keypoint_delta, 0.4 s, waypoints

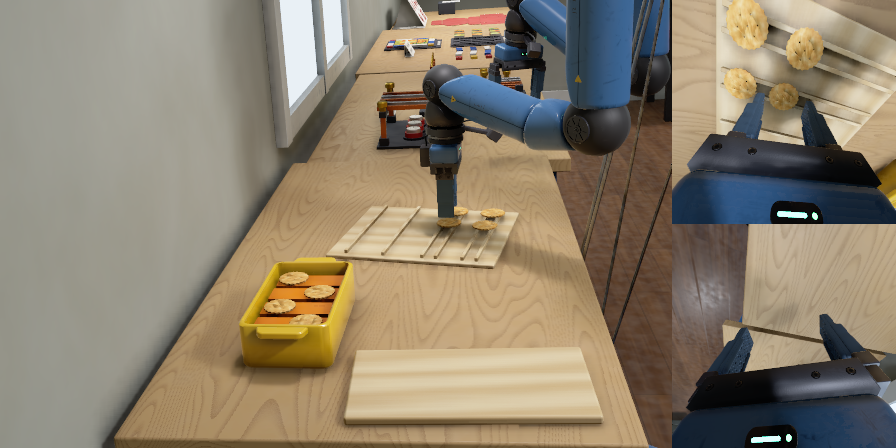R 367 408 1894, -7 99 10, -94 -4 -33, 94. L 169 516 1516, 0 100 0, -21 0 -98, 53. Base. Camera 568, -2 33 94, 100 7 0

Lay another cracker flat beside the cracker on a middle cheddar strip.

L501514500501501500499501500 B500500500
